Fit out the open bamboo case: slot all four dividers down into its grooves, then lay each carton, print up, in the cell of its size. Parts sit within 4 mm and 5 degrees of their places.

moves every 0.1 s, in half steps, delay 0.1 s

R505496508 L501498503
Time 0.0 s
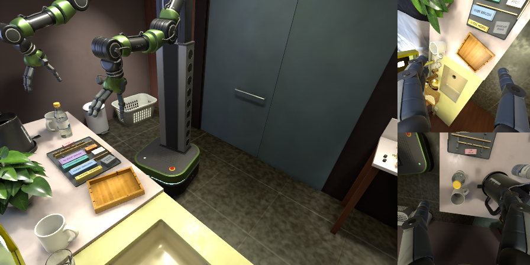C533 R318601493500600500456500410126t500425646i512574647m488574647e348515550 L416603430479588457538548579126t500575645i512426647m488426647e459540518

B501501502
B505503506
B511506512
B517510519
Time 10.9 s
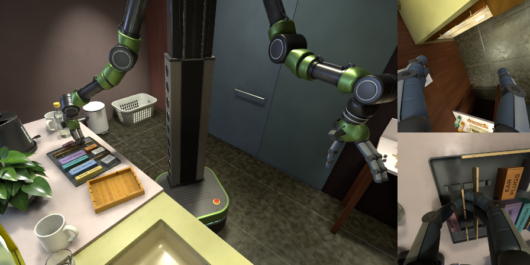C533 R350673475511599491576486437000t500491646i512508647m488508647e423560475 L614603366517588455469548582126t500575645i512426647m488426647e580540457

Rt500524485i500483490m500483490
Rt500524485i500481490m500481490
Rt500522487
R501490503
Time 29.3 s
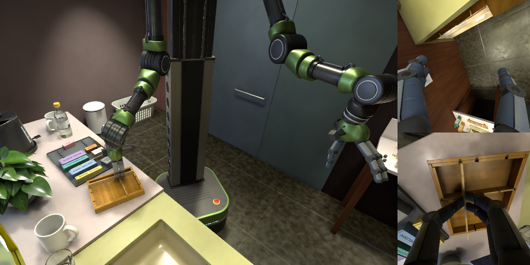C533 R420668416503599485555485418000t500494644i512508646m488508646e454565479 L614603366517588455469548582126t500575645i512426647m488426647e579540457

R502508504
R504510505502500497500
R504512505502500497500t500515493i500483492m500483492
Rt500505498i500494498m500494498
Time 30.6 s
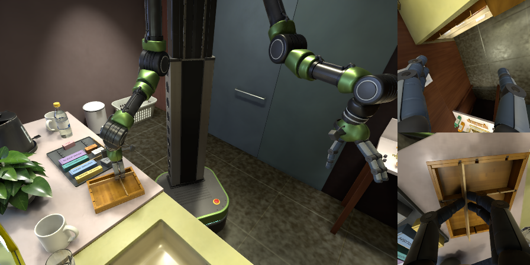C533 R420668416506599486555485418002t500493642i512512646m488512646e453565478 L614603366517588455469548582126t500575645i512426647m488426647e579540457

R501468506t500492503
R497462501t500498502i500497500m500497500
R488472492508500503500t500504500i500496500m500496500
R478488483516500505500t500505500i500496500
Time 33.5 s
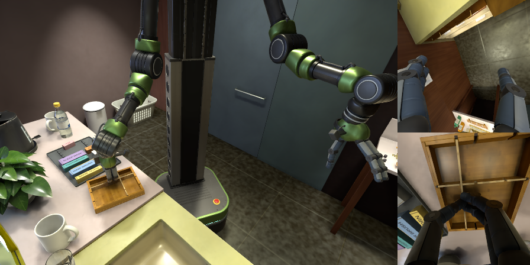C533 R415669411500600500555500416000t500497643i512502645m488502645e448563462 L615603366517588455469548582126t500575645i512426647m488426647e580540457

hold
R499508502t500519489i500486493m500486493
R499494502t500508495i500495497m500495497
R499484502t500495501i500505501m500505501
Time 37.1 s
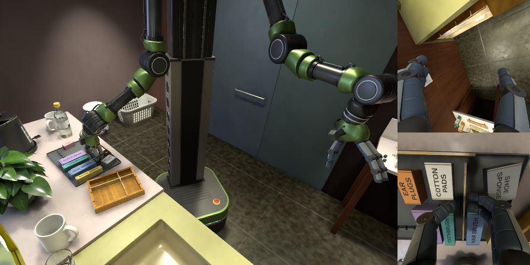C533 R382673447500600500580500441006t500489643i512512645m488512645e452565477 L614603366517588455469548582126t500575645i512426647m488426647e579540457

Ri500503502m500503502
Rt500491504i500505502
Rt500500502i500497501m500498501
Rt500503501i500495500m500495500
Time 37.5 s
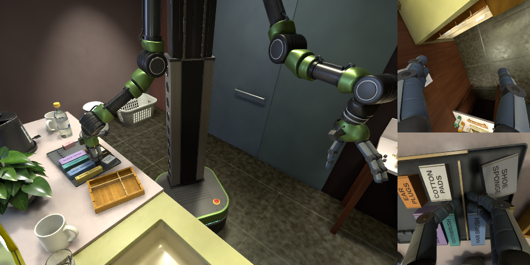C533 R382673447500600500577500436013t500484646i512514647m488514647e451565476 L614603366517588455469548582126t500575645i512426647m488426647e579540457

Rt500506500i500494500m500494500
Rt500506500i500494500m500494500
Rt500506500i500494500m500494500
Ri500498499m500498499
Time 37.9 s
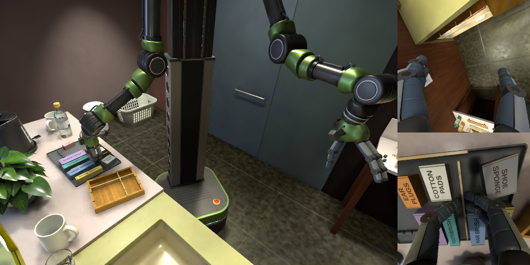C533 R382673447500600500577500436001t500490646i512508648m488508647e451565476 L614603366517588455469548582126t500575645i512426647m488426647e579540457

Rt500510495i500492496m500492496
Rt500519489i500485492m500485492
R499498502t500525484i500479489m500480489
R500490500t500523485i500480489m500480489
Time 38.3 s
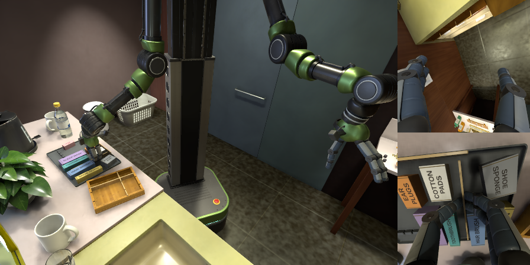C533 R382673447500600500577500436000t500493644i512507647m488507646e451565476 L614603366517588455469548582126t500575645i512426647m488426647e579540457

R502478501t500523486i500479489m500479489
R502458501t500522487
R501444503
R501452503
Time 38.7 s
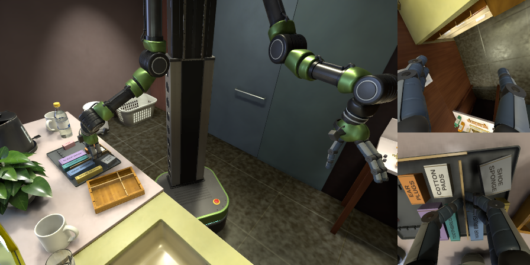C533 R382666447500600500577500436000t500493644i512507646m488507646e454565478 L614603366517588455469548582126t500575645i512426647m488426647e579540457

hold
hold
hold
hold
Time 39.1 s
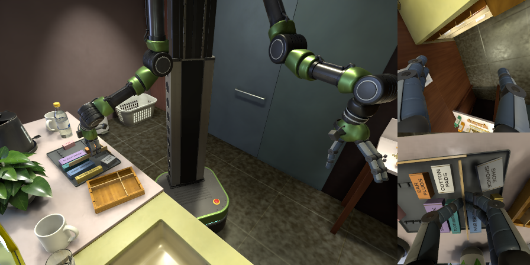C533 R382664447500600500577500436000t500493644i512507646m488507646e456565480 L614603366517588455469548582126t500575645i512426647m488426647e579540457

hold
R506476494498504499500
R516454486497506498500
R534448469496510495500
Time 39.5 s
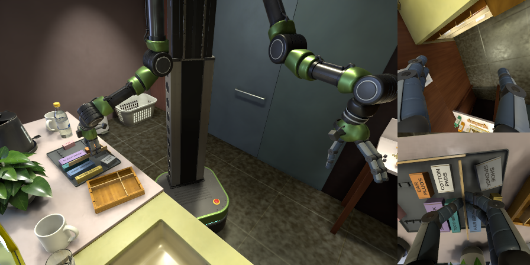C533 R383661446500600500576500435000t500493644i512507646m488507646e457565481 L614603366517588455469548582126t500575645i512426647m488426647e579540457

R553462455496512495500
R569480440494514494500
R579492429494516494500
R585498424493516493500
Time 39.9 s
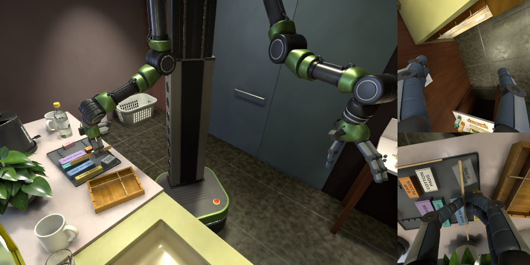C533 R396656434503600496569495428000t500493644i512507646m488507646e459565483 L614603366517588455469548582126t500575645i512426647m488426647e579540457

R586500422493516493500
R587500420493516493500
R586500422493516493500
R585506424493516493500
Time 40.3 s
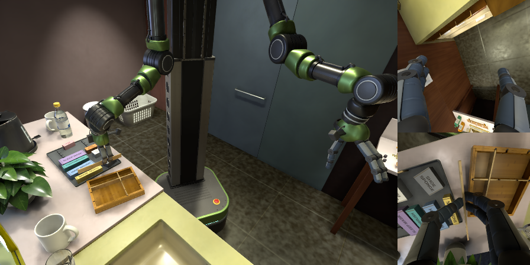C533 R409656422505600493563491423000t500493644i512507646m488507646e456565482 L614603366517588455469548582126t500575645i512426647m488426647e579540457

R580516430493516493500
R566530442494514494500
R549542458494512494500
R528542475
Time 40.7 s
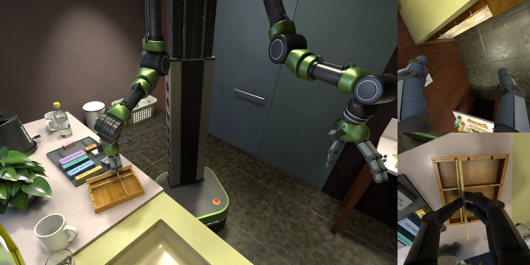C533 R422661411508599489555486418000t500493644i512507646m488507646e453565476 L614603366517588455469548582126t500575645i512426647m488426647e579540457

R513536491
R503520499
hold
Rt500521488i500478488m500478488
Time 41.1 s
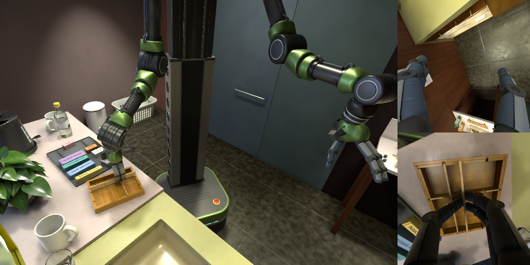C533 R423665410508599488554485417000t500493644i512507646m488507646e452565474 L614603366517588455469548582126t500575645i512426647m488426647e579540457

hold
hold
R498502499498500503500
R497506498497502505500
R497510501
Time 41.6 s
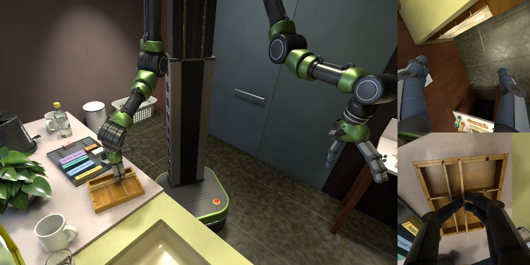C533 R423666409507599487554485417000t500493644i512507646m488507646e452565474 L614603366517588455469548582126t500575645i512426647m488426647e579540457

R499510502498500503500
R501510503
R502508501499500502500
R502508501
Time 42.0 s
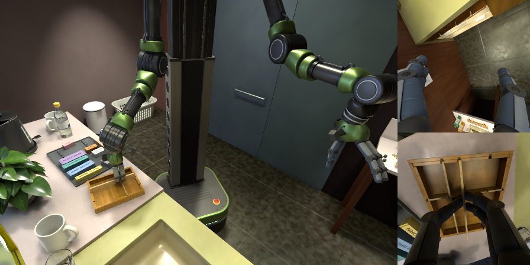C533 R423668409505599486554485417000t500493644i512507646m488507646e452565473 L614603366517588455469548582126t500575645i512426647m488426647e579540457

R502506504
R502506504501500498500
R504508505
R504510505502500497500
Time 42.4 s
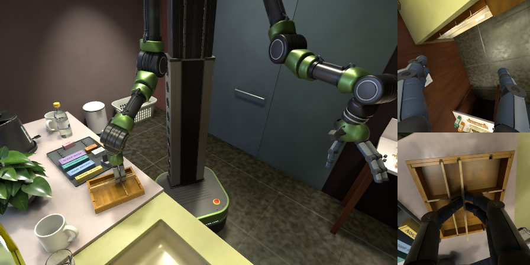C533 R423668409506599486554485417000t500493644i512506646m488506646e452565472 L614603366517588455469548582126t500575645i512426647m488426647e579540457

R504512505502500497500t500517492i500484492m500484492
Rt500506498i500495498m500495498
Rt500499500i500501500m500501500
Rt500498500i500503501m500502500
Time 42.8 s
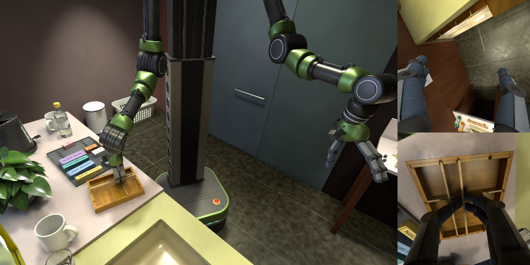C533 R423668409507599487554485417000t500491645i512507645m488507646e451565472 L614603366517588455469548582126t500575645i512426647m488426647e579540457

Rt500497500i500504501m500504500
Rt500498500
Rt500498500i500505502
hold
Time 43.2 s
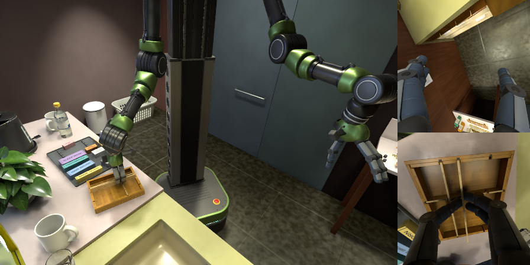C533 R423669409507599487554485417002t500490644i512507644m488511646e451565471 L614603366517588455469548582126t500575645i512426647m488426647e579540457

R503506507t500497501i500506503
R503494507i500507503
R503480507i500508504
R503468507
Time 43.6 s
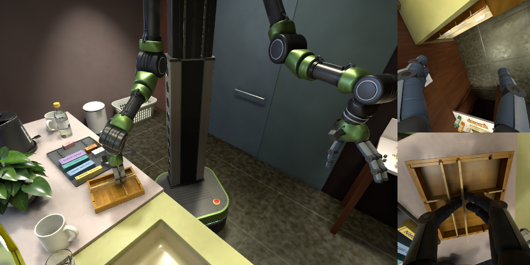C533 R423667410507599487554485417007t500487645i512513647m488511646e452565472 L614603366517588455469548582126t500575645i512426647m488426647e579540457

R501460503t500501501i500498500m500497500
R492470495507500504500t500503501i500493499m500496500
R480484487513500509500i500492499
R472496477520500510500t500505500i500494499m500496500
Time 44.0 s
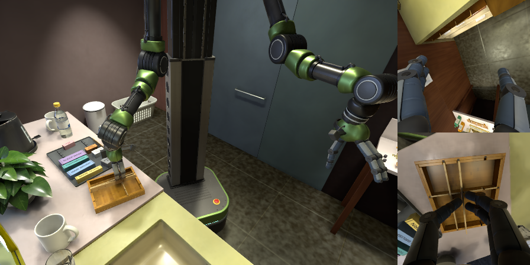C533 R422663409505599491554489417001t500489646i512508647m488508646e452565472 L614603366517588455469548582126t500575645i512426647m488426647e579540457

R470500476520500510500t500505500i500496500m500496501
R480500483513500509500t500506497i500495498m500496498
Rt500514493i500488495m500489495
Rt500522487i500481491m500483491
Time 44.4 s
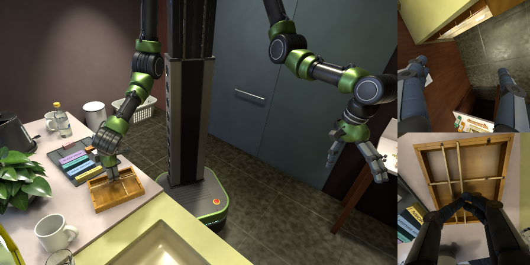C533 R418663405500600500555500416000t500495644i512503646m488504645e449564463 L614603365517588456469548582126t500575645i512426647m488426647e579540457

R500498504500500500500t500516492i500487494m500487494
R500506504t500508497i500493497m500493498
R501516503t500501500i500498499m500499500
R500522500t500498500i500501500m500501500
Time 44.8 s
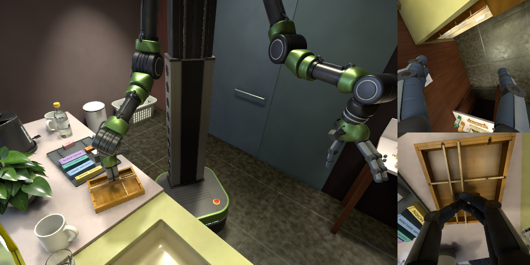C533 R418664406500600500555500416000t500496644i512503646m488502645e449564463 L614603366517588455469548582126t500575645i512426647m488426647e579540457

R500520500t500499500m500501500
R500522500
R500522500
R497522501i500499500
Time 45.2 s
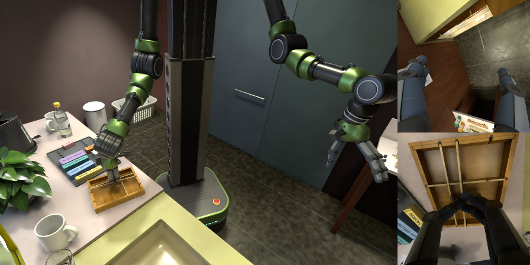C533 R419666406499600499555500416000t500495644i512503646m488502644e449563461 L615603366517588455469548582126t500575645i512426647m488426647e579540457

Rt500510495i500492496m500495498
Rt500518489i500485492m500487493
Rt500522486i500482490m500483491
Rt500521487
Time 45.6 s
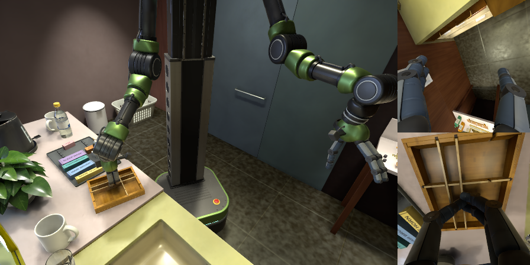C533 R418668405500600500555500416000t500497643i512502645m488502645e448563459 L614603366517588455469548582126t500575645i512426647m488426647e579540457

R501500503m500483491
R501504503
R501510503
R501516503
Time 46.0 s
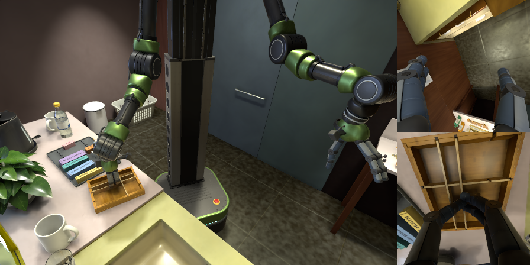C533 R418669405500600500555500416000t500496643i512502645m488502645e448563459 L614603366517588455469548582126t500575645i512426647m488426647e579540457

R501520503i500482491
Rt500522487
R500522504
hold
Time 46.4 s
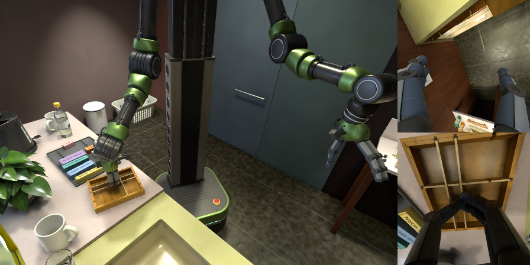C533 R418669405499600500555500416000t500496643i512502645m488502645e447562457 L615603366517588455469548582126t500575645i512426647m488426647e580540457

hold
hold
R500506504t500519489i500485492m500486492
R500494504t500509495i500494497m500495497
R500484504t500496501i500506501m500506501
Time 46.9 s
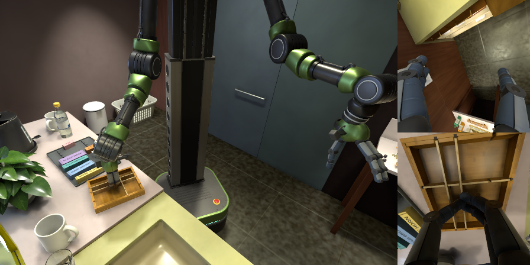C533 R418669405500600500555500416000t500496643i512502645m488502645e448563458 L614603366517588455469548582126t500575645i512426647m488426647e580540457

R501476503t500491502i500510502m500510502
R501466503
R501460506i500506501
R499464513500508500500t500496501i500504500m500504500
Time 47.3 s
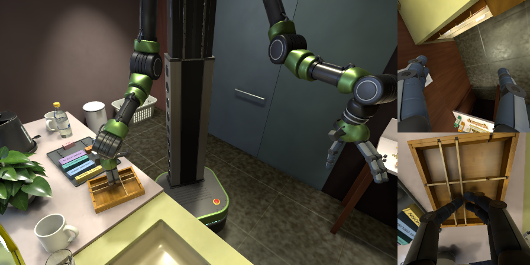C533 R418663406500600500555500416006t500488645i512511647m488511647e449564463 L614603366517588455469548582126t500575645i512426647m488426647e579540457

R492472523500516500500i500502500m500502500
R481484545500528500500
R469490563500538500500
R458496587500544500500
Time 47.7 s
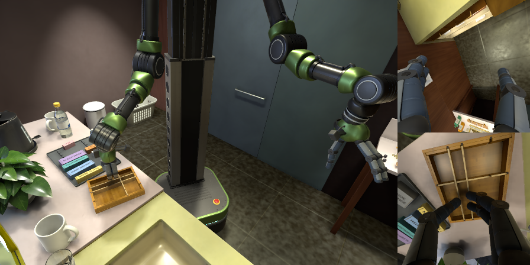C533 R414660414500600500539500408009t500486646i512513647m488513647e450564468 L614603366517588455469548582126t500575645i512426647m488426647e579540457

R454498601500546500500
R453498610500548500500
R453498610502548501500
R451498609502548501500
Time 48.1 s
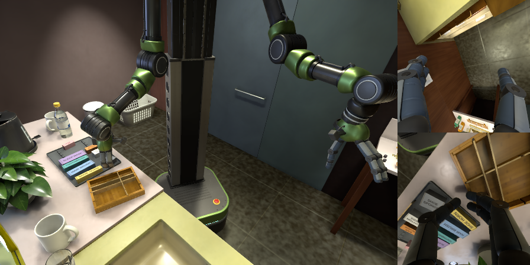C533 R406660432500600500511500401010t500486646i512513647m488513647e453565477 L614603366517588455469548582126t500575645i512426647m488426647e579540457

R451500606502546501500
R451500609502546501500
R450500608502546501500
R451500609502548501500
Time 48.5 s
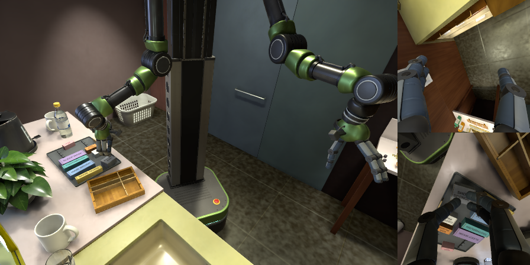C533 R398660448500600500486500401010t500486646i512513647m488513647e456565479 L614603366517588455469548582126t500575645i512426647m488426647e579540457

R451500609502548501500
R450500608502546501500
R450500608502546501500
R452504605502546501500
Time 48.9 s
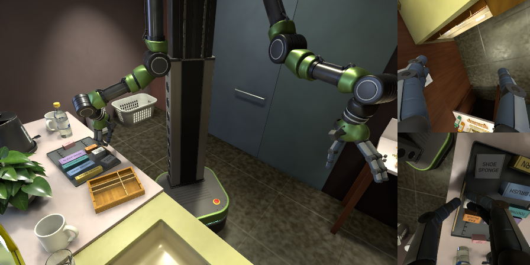C533 R388660470500600500455500411010t500486646i512513647m488513647e454565478 L614603366517588455469548582126t500575645i512426647m488426647e579540457

R453506598502546501500
R461516582502540501500
R470524562502532501500
R484528535
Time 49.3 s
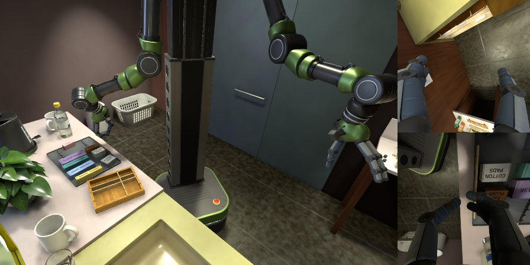C533 R382663483500600500435500424010t500486646i512513647m488513647e446565477 L614603366517588455469548582126t500575645i512426647m488426647e580540457

R493526515500508500500
R500518504
hold
hold
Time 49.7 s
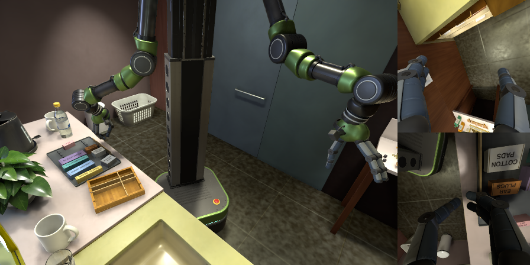C533 R382666484500600500434500425010t500486646i512513647m488513647e443564477 L614603366517588455469548582126t500575645i512426647m488426647e580540457

R499498502
hold
R494498501
R474500495500498500500
R453500491
R439500487500496500500
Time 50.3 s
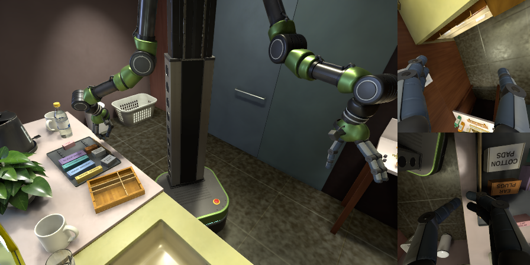C533 R379666483500600500434500424010t500486646i512513647m488513647e439564477 L614603366517588455469548582126t500575645i512426647m488426647e580540457

R441500488500496500500
R459506493
R481514497
R497522501
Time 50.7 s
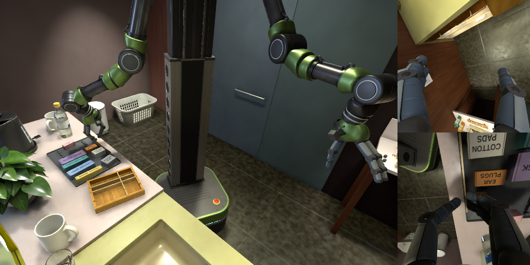C533 R370667481500600500436500423010t500486646i512513647m488513647e429562475 L614603366517588455469548582126t500575645i512426647m488426647e580540457

R502528501
R502526501
R501524503
R501514503
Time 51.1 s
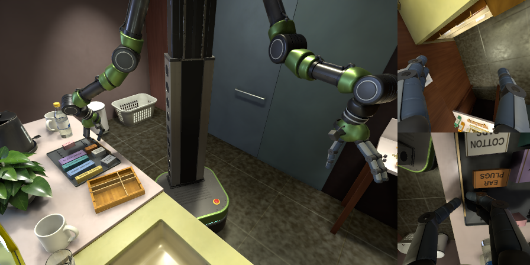C533 R370671481500600500436500423010t500486646i512513647m488513647e424560475 L614603366517588455469548582126t500575645i512426647m488426647e580540457

hold
hold
Rt500505500i500496500m500496500
Ri500495500m500495500
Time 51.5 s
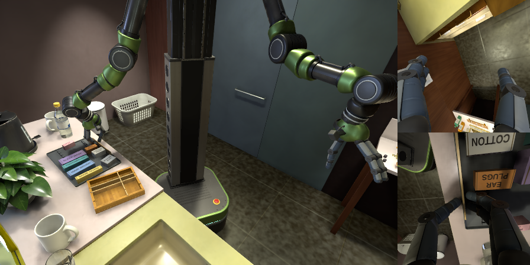C533 R370673481500600500436500423009t500486646i512513647m488513647e423560475 L614603366517588455469548582126t500575645i512426647m488426647e580540457

Rt500506500i500495500m500495500
Rt500506500i500494500m500495500
Rt500505498i500496499m500497499
Rt500514493i500489495m500489495
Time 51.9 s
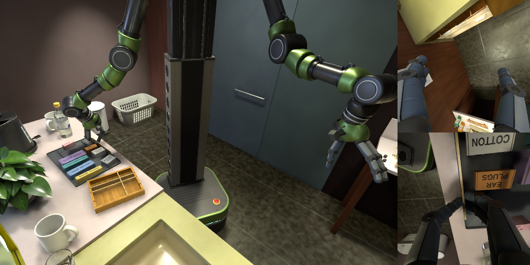C533 R370673481500600500436500423000t500491647i512508648m488508647e423560475 L614603366517588455469548582126t500575645i512426647m488426647e580540457

Rt500522486i500482490m500483490
Rt500524484i500480488m500480489
Rt500524485i500479489m500480489
R499490502t500523486
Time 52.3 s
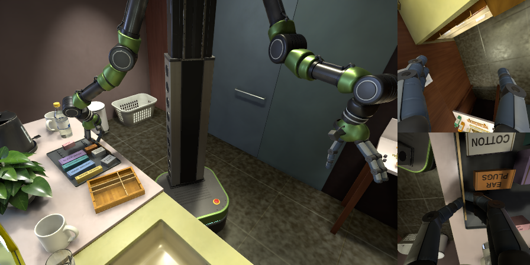C533 R370673481500600500436500423000t500494644i512508646m488508646e423560475 L614603366517588455469548582126t500575645i512426647m488426647e580540457

R499480502t500523487
R501458503
R504440500
R508428495500506500500
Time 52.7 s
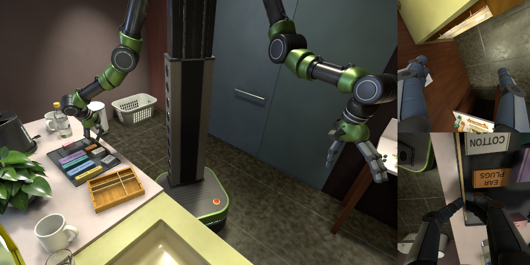C533 R370667481500600500436500423000t500494644i512508646m488508646e429562475 L614603366517588455469548582126t500575645i512426647m488426647e579540457

R513430487499516502500
R525446473499528502500
R536464459497538501500
R550480444497544501500
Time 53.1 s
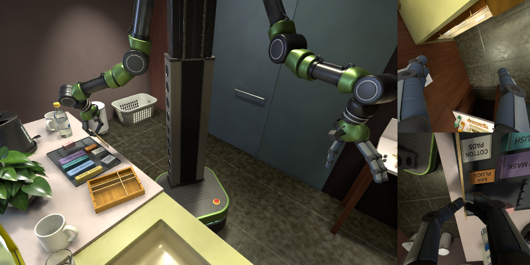C533 R373657478499600500428499431000t500494644i512508646m488508646e438564476 L614603366517588455469548582126t500575645i512426647m488426647e580540457

R556490436496546502500
R562498430496548502500
R562500430496548502500
R562500430498548503500
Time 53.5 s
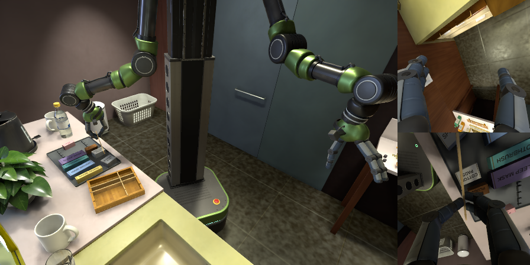C533 R382656466497600499412497454000t500494644i512508646m488507646e446565476 L614603366517588455469548582126t500575645i512426647m488426647e579540457

R560500429498546503500
R563500428498546503500
R561500427498546503500
R561500427497548505500
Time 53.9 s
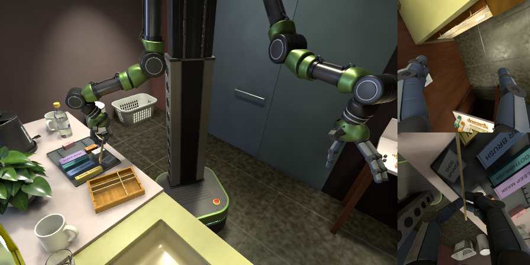C533 R393656454495600500402495480000t500494644i512507646m488507646e454565478 L614603366517588455469548582126t500575645i512426647m488426647e579540457

R561500427498548503500
R560500429498548503500
R558500428498548503500
R561500427498548503500
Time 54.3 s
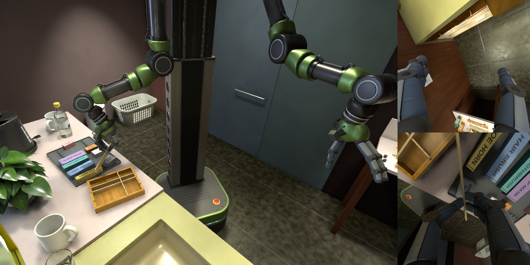C533 R404656441492600502401492509000t500494644i512507646m488507646e460565482 L614603366517588455469548582126t500575645i512426647m488426647e579540457

R559500426498548503500
R561500427498548503500
R558500428500546504500t500522488i500478489m500479490
R559500426500546504500
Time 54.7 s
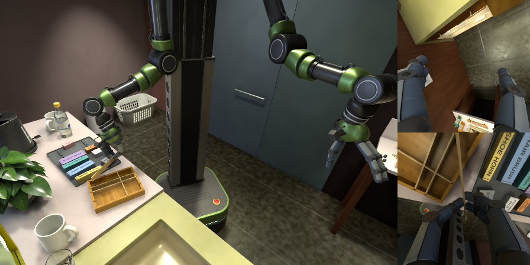C533 R416656426491599506409489540000t500493644i512507646m488507646e462564486 L614603366517588455469548582126t500575645i512426647m488426647e579540457

R559500426500548504500
R559500426500548504500
R558500428498548503500
R556506427498548503500
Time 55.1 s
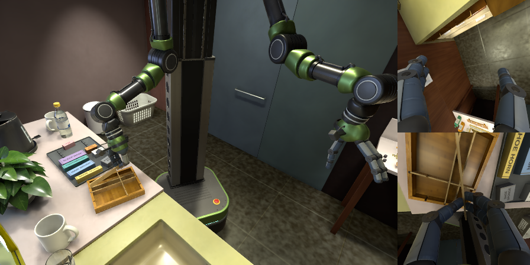C533 R425656415490599509422487561000t500493645i512507646m488507646e460564488 L614603366517588455469548582126t500575645i512426647m488426647e579540457

R553514432499546502500
R543530444501540503500
R531542458499532502500
R519544479
